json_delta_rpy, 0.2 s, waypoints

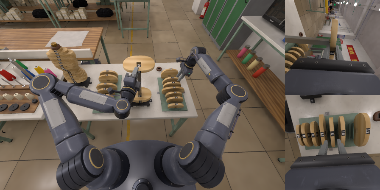R 621 -299 157, 0 26 -97, 100 0 0, 31. L 473 15 377, 96 -26 0, 0 0 100, 17. Base. Camera 45 -3 788, 56 -2 -83, -3 -100 0

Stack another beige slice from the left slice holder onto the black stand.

{"right": {"position": {"x": 0.0, "y": -0.1, "z": 0.0}}, "left": {"position": {"x": 0.5, "y": 0.2, "z": -80.3}, "rotation": {"roll": 0.0, "pitch": -0.1, "yaw": 0.0}, "grip": 0.00}, "base": {"forward": -0.6, "left": 0.0, "turn_left": 0.0}}
